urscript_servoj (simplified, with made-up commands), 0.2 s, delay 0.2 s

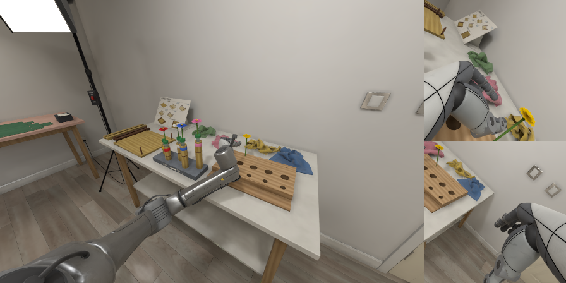R joints 13 106 31 111 -76 91 -148, 413 -382 371, 0 0 -100, 100 0 0, 104, tips 9 -10 133, 25 112 135, 7 113 135, -11 113 131. L joints 45 25 -35 91 -18 -66 145, 840 161 168, 86 -44 -24, -45 -89 3, 21, tips 14 -25 134, 17 -77 135, 7 -47 80, -11 -43 71. Torso joints 614. Base. Head 21 27. Camera 140 31 522, 83 32 -45, 36 -93 0
right: servoj([0.2286, 1.8488, 0.5427, 1.9400, -1.3292, 1.5869, -2.5846])
right: rq_move(0)
right: set_thumb([0.009, -0.010, 0.133])
right: set_index([0.025, 0.112, 0.135])
right: set_middle([0.007, 0.113, 0.135])
right: set_ring([-0.011, 0.113, 0.131])
left: servoj([0.7845, 0.4404, -0.6101, 1.5855, -0.3113, -1.1557, 2.5254])
left: rq_move(204)
left: set_thumb([0.014, -0.025, 0.134])
left: set_index([0.017, -0.077, 0.135])
left: set_middle([0.007, -0.047, 0.080])
left: set_ring([-0.011, -0.043, 0.071])
set_torso([0.614])
set_base([0.000, 0.000, 0.0000])
set_head([0.3644, 0.4663])

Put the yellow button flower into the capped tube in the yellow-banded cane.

right: servoj([0.2295, 1.8491, 0.5437, 1.9400, -1.3279, 1.5885, -2.5840])
left: servoj([0.8768, 0.3750, -0.6333, 1.3251, -0.3146, -0.9740, 2.5667])
left: rq_move(203)
left: set_thumb([0.015, -0.025, 0.134])
